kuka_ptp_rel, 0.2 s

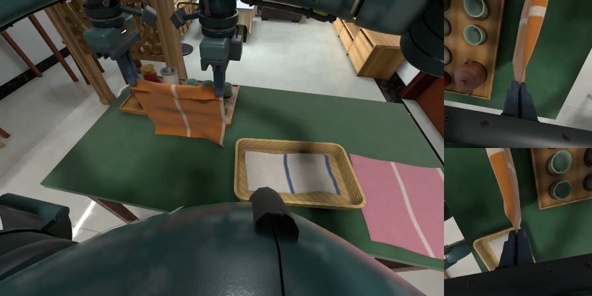R joints 108 -7 -96 63 -71 91 -22, 469 99 204, 0 -1 -100, 100 1 0, 3. L joints 103 59 -89 96 -82 102 -52, 465 323 204, -1 0 -100, -100 -1 1, 3. Torso joints 285. Base. Head 12 52. Camera 103 16 456, 60 13 -79, 21 -98 0

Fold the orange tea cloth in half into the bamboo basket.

R: PTP_REL {A1 -0.57, A2 1.02, A3 -0.41, A4 4.05, A5 -0.48, A6 -1.57, A7 2.75}
R: GRIP(4.7)
L: PTP_REL {A1 -1.01, A2 2.11, A3 -0.17, A4 3.47, A5 -0.38, A6 -1.16, A7 1.23}
L: GRIP(5.2)
